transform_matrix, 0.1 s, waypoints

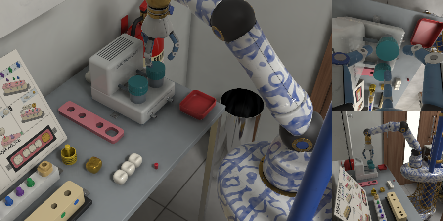R 561 22 166, 0 1 -100, -99 14 1, 67, tips 0 -42 147, 36 21 146, -36 21 146. Base. Camera -257 815 1024, 50 -52 -69, -70 -72 3
matrix: -0.144 -0.990 -0.004 0.561 -0.989 0.144 0.015 0.022 -0.014 0.006 -1.000 0.166; gripper: 0.067; thumb: 0.000 -0.042 0.147; index: 0.036 0.021 0.146; middle: -0.036 0.021 0.146
base: 0.000 0.000 0.000

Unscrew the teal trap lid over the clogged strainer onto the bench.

matrix: -0.146 -0.989 -0.005 0.562 -0.989 0.146 0.013 0.022 -0.012 0.007 -1.000 0.153; gripper: 0.066; thumb: 0.000 -0.041 0.146
